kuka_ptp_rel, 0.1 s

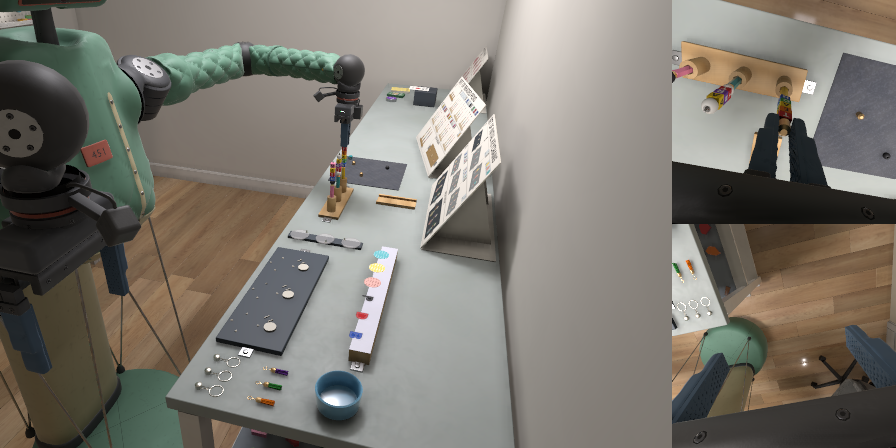R joints 19 108 -6 124 112 -91 30, 508 -538 1191, 0 0 -100, 0 -100 0, 110. L joints 57 87 -52 123 -88 95 -145, 562 518 1034, 0 -1 -100, 2 100 -1, 12. Torso joints 658. Base. Camera 834 -859 1526, -18 86 -48, 97 23 4

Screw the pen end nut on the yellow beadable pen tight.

L: PTP_REL {A1 -0.06, A2 0.09, A3 0.01, A4 0.00, A5 0.07, A6 -0.06, A7 -0.59}
L: GRIP(26.6)
